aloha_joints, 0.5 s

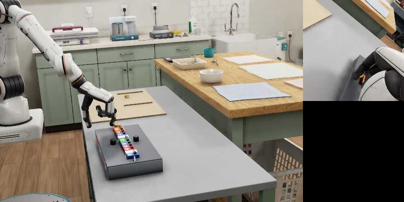R joints 53 9 118 32 48 -97, 451 -332 82, -5 0 -100, 100 2 -5, 48, tips 21 18 176, 21 115 178, 9 62 105, -14 57 94, -30 56 85. Torso joints 405. Base. Camera 339 -1883 605, 20 94 -27, 97 -23 -5
[0.921, 0.149, 2.053, 0.554, 0.831, -1.697, 0.36, 0.021, 0.018, 0.176, 0.021, 0.115, 0.178, 0.009, 0.062, 0.105, -0.014, 0.057, 0.094, -0.030, 0.056, 0.085, 0.405, 0.000, 0.000, 0.000]

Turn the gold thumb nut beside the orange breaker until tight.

[0.865, 0.187, 2.003, 0.532, 0.808, -1.617, 0.36, 0.021, 0.019, 0.176, 0.021, 0.116, 0.178, 0.009, 0.062, 0.105, -0.014, 0.057, 0.093, -0.031, 0.056, 0.084, 0.405, 0.000, 0.000, 0.000]
